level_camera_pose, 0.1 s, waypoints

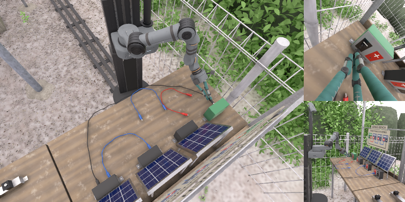R 440 1037 587, 52 62 -59, 33 -78 -53, 9. Base. Camera 1093, 4 88 47, 100 -4 0
R610759397552562441533422447009 B500500500

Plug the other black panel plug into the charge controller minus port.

R612759394552562441533422447000
